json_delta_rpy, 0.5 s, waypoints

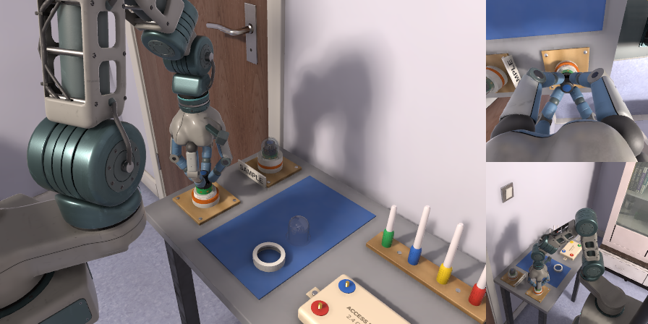R 464 58 75, 0 0 -100, -62 78 0, 21, tips 0 -20 158, 20 0 158, 0 20 158, -21 0 158. Camera 75 -551 591, 52 64 -56, 75 -66 -4

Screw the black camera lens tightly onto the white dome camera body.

{"arm": {"position": {"x": 0.0, "y": 0.3, "z": -0.8}, "rotation": {"roll": 0.0, "pitch": 0.0, "yaw": -47.5}, "grip": 0.02, "thumb": {"thumb_x": 0.0, "thumb_y": 8.3, "thumb_z": -4.5}, "index": {"index_x": -15.0, "index_y": 0.0, "index_z": -8.7}, "middle": {"middle_x": 0.0, "middle_y": -16.1, "middle_z": -8.8}, "ring": {"ring_x": 16.2, "ring_y": 0.0, "ring_z": -8.9}}}
